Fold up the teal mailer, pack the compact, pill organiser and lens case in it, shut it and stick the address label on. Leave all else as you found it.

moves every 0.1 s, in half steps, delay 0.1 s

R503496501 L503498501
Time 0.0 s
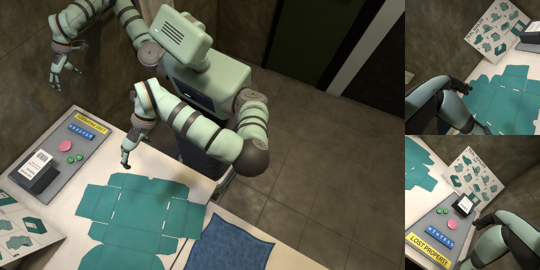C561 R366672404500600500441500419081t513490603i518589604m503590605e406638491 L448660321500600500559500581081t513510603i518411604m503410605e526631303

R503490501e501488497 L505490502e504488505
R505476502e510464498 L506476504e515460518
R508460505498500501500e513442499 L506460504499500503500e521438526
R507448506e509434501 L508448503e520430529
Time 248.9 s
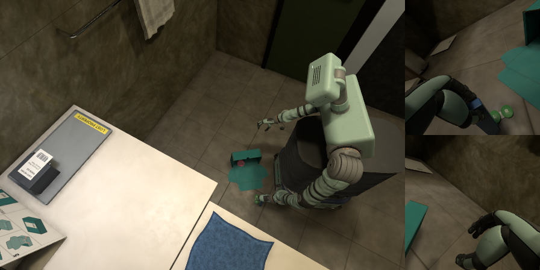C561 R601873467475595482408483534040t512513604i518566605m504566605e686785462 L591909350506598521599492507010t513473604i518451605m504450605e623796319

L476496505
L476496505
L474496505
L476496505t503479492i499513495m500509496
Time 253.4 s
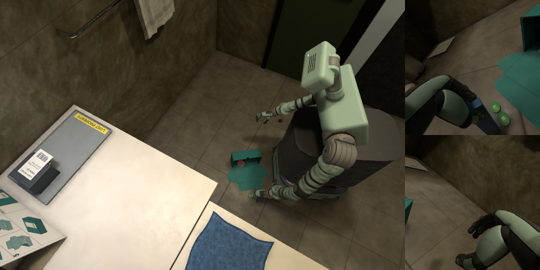C561 R600873482475595482408483534040t512513604i518566605m504566605e685785478 L587909358506598521599492507010t513473604i518451605m504450605e620795332

L492496497504496500500
L484496491506490500500
L481496490506490500500
L481496490508490499500
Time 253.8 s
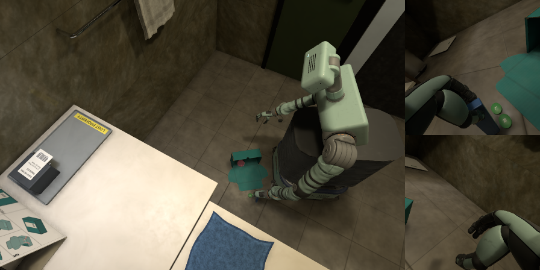C561 R600873482475595482408483534040t512513604i518566605m504566605e685785478 L585909357506597524599492511010t513473604i518451605m504450605e619795332

L483496489508490499500
L484496491509490501500
L490496502504494500500
L496496512
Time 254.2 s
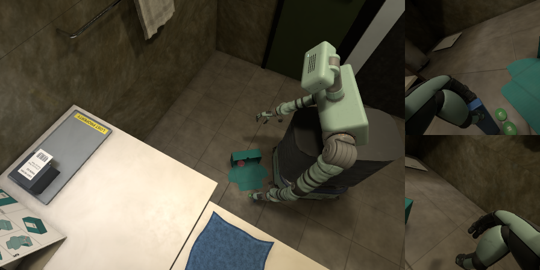C561 R600873482475595482408483534040t512513604i518566605m504566605e685785478 L581908355504595530598490518010t513473604i518451605m504450605e617795334

L500496517
L500496517
L500496517
L500496517
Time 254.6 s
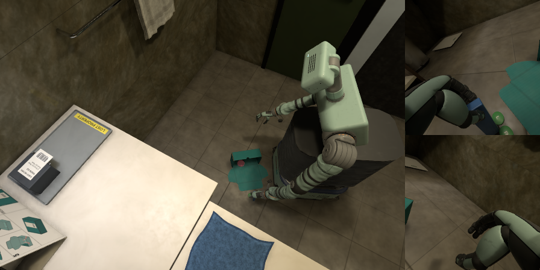C561 R600873482475595482408483534040t512513604i518566605m504566605e685785478 L580908358504595530598490519010t513473604i518451605m504450605e617795336

L502496516
L502496516
L502496516
L502496516
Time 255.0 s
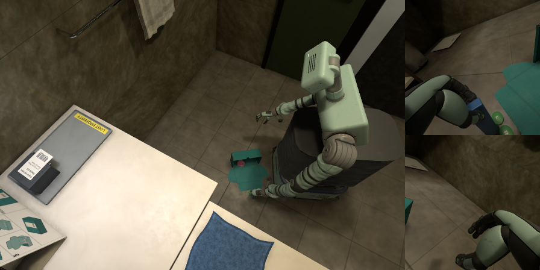C561 R600873482475595482408483534040t512513604i518566605m504566605e685785478 L580909362504595530598490518010t513473604i518451605m504450605e617795339

L502496516
L502496516
hold
hold
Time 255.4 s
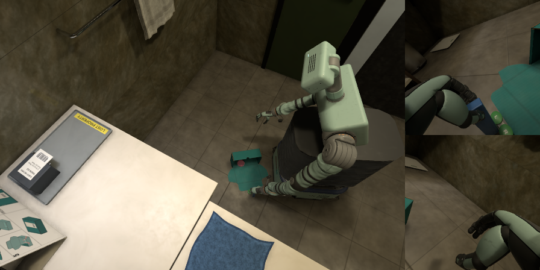C561 R600873482475595482408483534040t512513604i518566605m504566605e685785478 L581909365504595530598490518010t513473604i518451605m504450605e617795341

L500494500
hold
hold
L501494502
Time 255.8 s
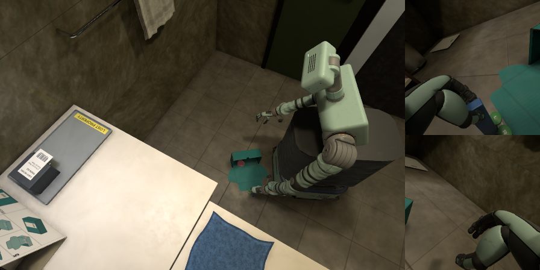C561 R600873482475595482408483534040t512513604i518566605m504566605e685785478 L580908366504595530598490518010t513473604i518451605m504450605e618795341

L501490504
L500486504
L498486505
L500486506
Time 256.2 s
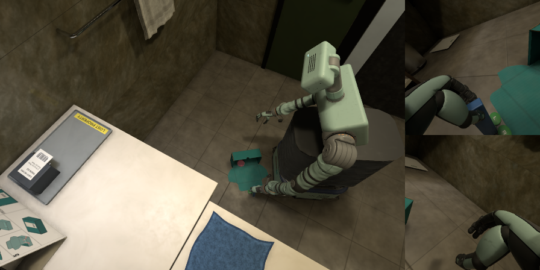C561 R600873482475595482408483534040t512513604i518566605m504566605e685785478 L580907366504595530598490518010t513473604i518451605m504450605e618795337

L500486506
L500488506
L500488506
L498488507
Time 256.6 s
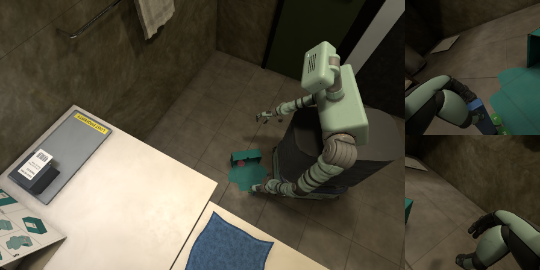C561 R600873482475595482408483534040t512513604i518566605m504566605e685785478 L580905368504595530598490518010t513473604i518451605m504450605e618795334

L498490507
L499490509
L499492509
L499492509
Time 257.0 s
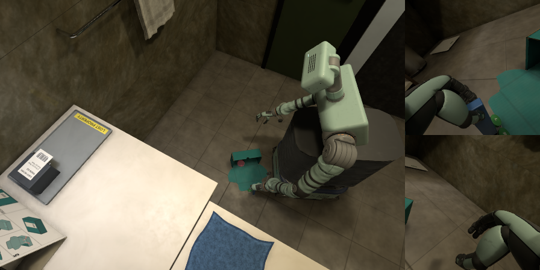C561 R600873482475595482408483534040t512513604i518566605m504566605e685785478 L580904369504595530598490518010t513473604i518451605m504450605e618794332

L499492509
L499494509
L498494511
L499494513
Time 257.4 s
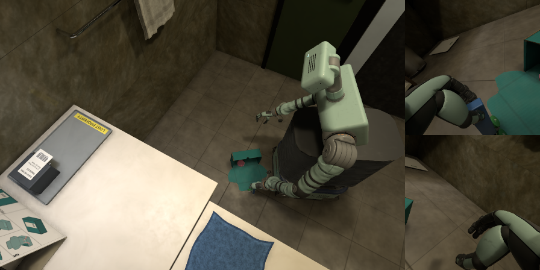C561 R600873482475595482408483534040t512513604i518566605m504566605e685785478 L580903371504595530598490518010t513473604i518451605m504450605e618794332

L499494515
L497496516
L497496516t502478491m500507497
L500498511
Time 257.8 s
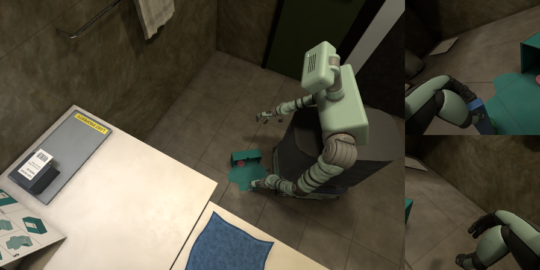C561 R600873482475595482408483534040t512513604i518566605m504566605e685785478 L579902375504595530598490518010t513473604i518451605m504451604e618795334

L501498504
hold
hold
L501496504
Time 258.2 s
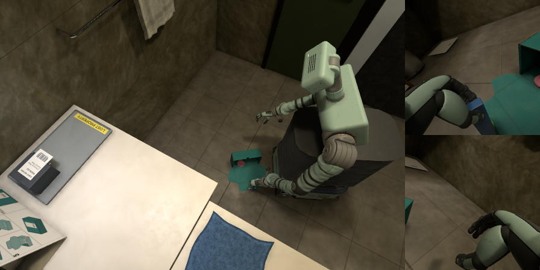C561 R600873482475595482408483534040t512513604i518566605m504566605e685785478 L579902376504595530598490518010t513473604i518451605m503450604e618795335

L500496506
L499496509
L498496511
L499496513
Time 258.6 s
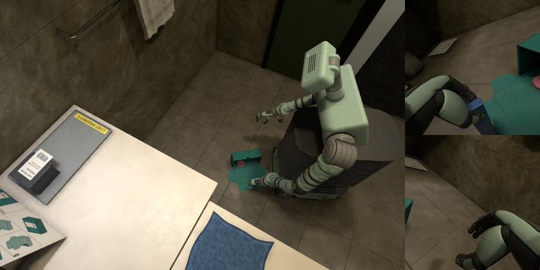C561 R600873482475595482408483534040t512513604i518566605m504566605e685785478 L579902377504595530598490518010t513473604i518451605m503450605e618795336

L498496511
L498496511
L499494515
L497494516
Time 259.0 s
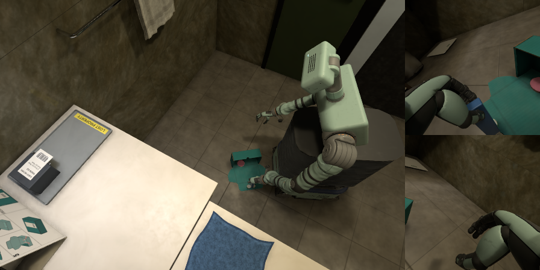C561 R600873482475595482408483534040t512513604i518566605m504566605e685785478 L578902380504595530598490518010t513473604i518451605m503450605e617795338

L497492514
L499484509e490498491
L500478504
L501484502
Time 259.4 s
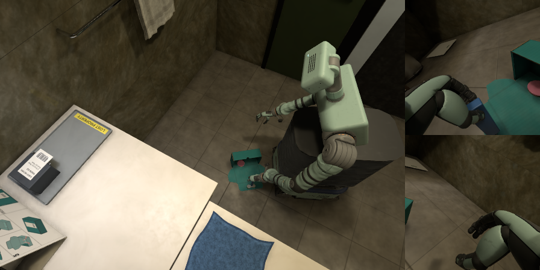C561 R600873482475595482408483534040t512513604i518566605m504566605e685785478 L578900383504595530598490518010t513473604i518451605m503450605e616795338

hold
hold
B500499500
B500490500
B499476500
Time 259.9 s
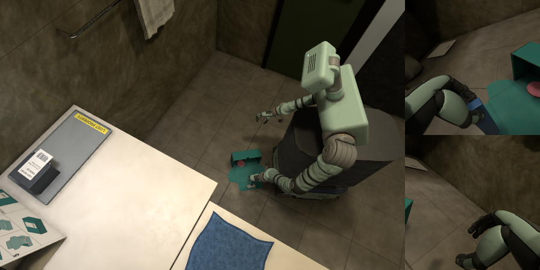C561 R600873482475595482408483534040t512513604i518566605m504566605e685785478 L578899383504595530598490518010t513473604i518451605m503450605e616794336

B498462500
B498455500
B498456500
B499466500
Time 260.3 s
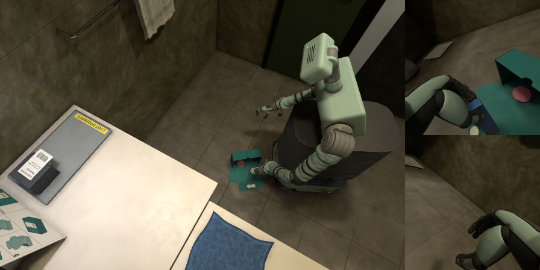C561 R602873497475595481408483534040t512513604i518566605m504566605e687785493 L580899398504595530598490518010t513473604i518451605m503450605e618794351

B499482500
hold
hold
hold
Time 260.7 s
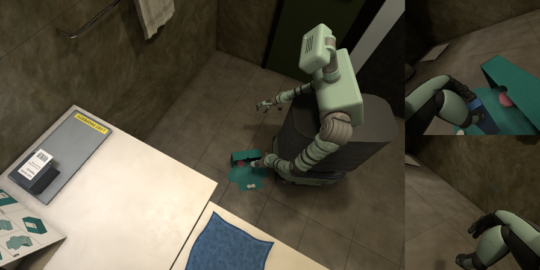C561 R603873507475595481408483534040t512513604i518566605m504566605e688785502 L581899408504595530598490518010t513473604i518451605m503450605e619794360

hold
hold
hold
L499492496
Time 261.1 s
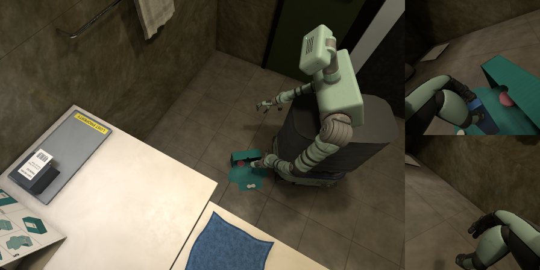C561 R603873506475595482408483534040t512513604i518566605m504566605e688785502 L581899407504595530598490518010t513473604i518451605m503450605e619794360

L483470479507500506500
L469448463513500512500
L466444468513500512500
L468448484512498508500
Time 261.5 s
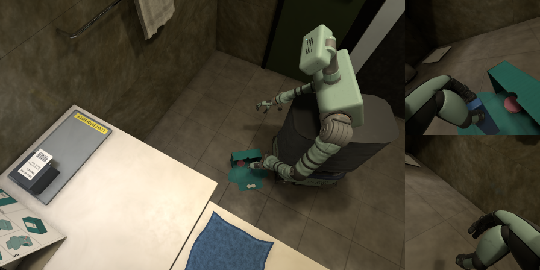C561 R603873506475595482408483534040t512513604i518566605m504566605e688785502 L577893403500594535598494518010t513473604i518451605m503450605e619793351

L472458515
L475466542503500503500
L479470551
L482472549
